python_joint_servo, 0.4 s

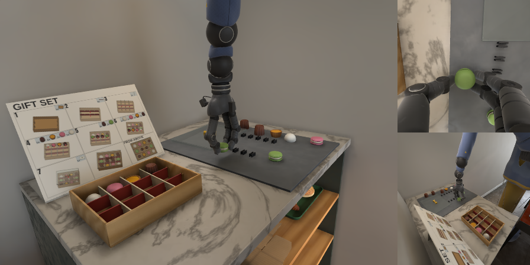R joints -1 132 -88 117 0 15 -124, 84 -855 925, 1 -1 -100, -82 -57 0, 33, tips 0 -28 176, 15 30 178, -15 25 177. Torso joints 727. Base. Camera 308 -107 1225, -18 -94 -30, -98 21 -6
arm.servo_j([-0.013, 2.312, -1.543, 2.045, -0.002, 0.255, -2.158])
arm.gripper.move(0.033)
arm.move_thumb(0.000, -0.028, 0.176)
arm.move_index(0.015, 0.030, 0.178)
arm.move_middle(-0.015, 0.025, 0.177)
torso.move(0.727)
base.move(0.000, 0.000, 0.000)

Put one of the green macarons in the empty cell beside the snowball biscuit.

arm.servo_j([-0.020, 2.352, -1.514, 2.071, -0.016, 0.267, -2.140])
arm.gripper.move(0.018)
arm.move_thumb(0.000, -0.015, 0.172)
arm.move_index(0.015, 0.016, 0.175)
arm.move_middle(-0.015, 0.018, 0.176)
